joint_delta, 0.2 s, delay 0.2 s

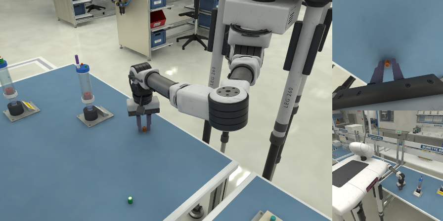R joints -19 93 97 132 93 83 21, 487 -258 17, 0 0 -100, 73 -69 0, 23. Torso joints 644. Base. Camera 1116 260 642, -69 -46 -56, -56 83 1

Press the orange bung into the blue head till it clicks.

R500504493501492503500478 B500500500
